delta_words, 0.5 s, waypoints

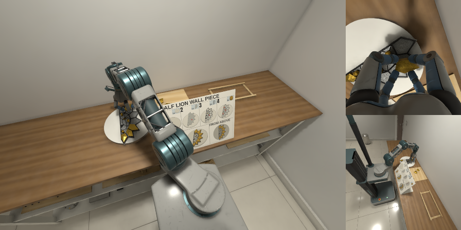R -299 675 590, -1 100 -1, 88 2 48, 42, tips 0 -30 157, 31 0 157, 0 31 157, -30 0 157. Base. Camera 741, 0 79 62, 100 0 0

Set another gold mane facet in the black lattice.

R left 1 down 15 close 15t500503499i496500499m501494498r504500499 B500500500
